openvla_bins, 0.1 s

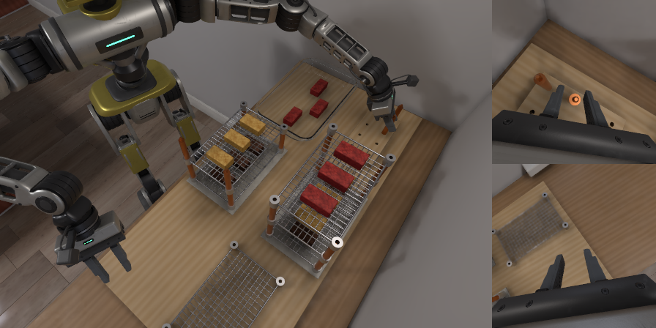R -272 221 622, 26 82 50, -87 43 -25, 36. L 464 -130 946, 55 60 59, -33 80 -50, 36. Base. Camera 828, -1 -53 -85

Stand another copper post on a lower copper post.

128 128 128 128 128 128 83 129 131 133 128 128 128 83 128 128 128
